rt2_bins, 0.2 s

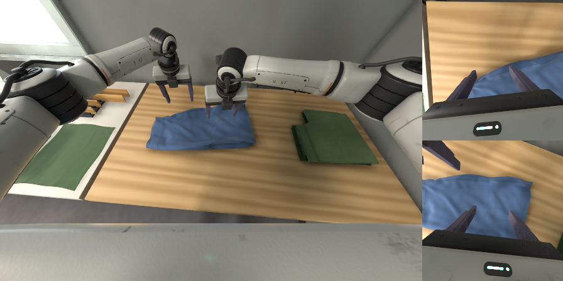R 567 -42 909, 36 3 -93, 9 -100 0, 96. L 674 143 899, 24 1 -97, 9 -100 1, 96. Base. Head 0 55. Camera 142 0 1324, 57 0 -82, 0 -100 0

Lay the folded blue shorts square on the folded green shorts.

0 105 138 129 128 130 123 72 128 121 129 128 126 125 72 128 128 128 128 128
